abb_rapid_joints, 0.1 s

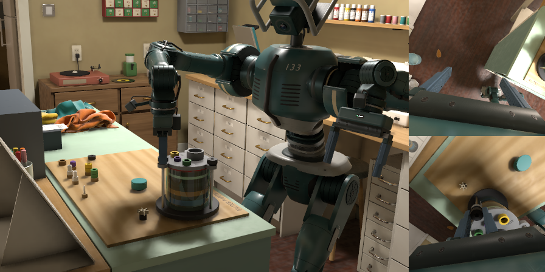R joints 102 10 -101 67 -75 86 -84, 540 -29 167, 0 0 -100, -66 -75 0, 26. L joints 130 97 -108 127 -91 92 -150, 359 407 220, 34 0 -94, 0 -100 0, 110. Torso joints 355. Base. Camera 1332 928 575, -67 -69 -27, -72 70 2
T_ROB_R: MoveAbsJ [101.9,10.0,-101.4,66.7,-75.4,86.2,-83.8], vmax, fine, tool0;
T_ROB_R: g_MoveTo 26.2;
T_ROB_L: MoveAbsJ [129.7,97.3,-108.3,126.7,-91.2,92.3,-150.5], vmax, fine, tool0;
T_ROB_L: g_MoveTo 110.0;
Set_torso [354.6];
Set_base [0.0,0.0,0.0];

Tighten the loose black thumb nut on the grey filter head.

T_ROB_R: MoveAbsJ [103.3,9.8,-103.7,67.0,-73.4,84.8,-54.6], vmax, fine, tool0;
T_ROB_R: g_MoveTo 17.3;
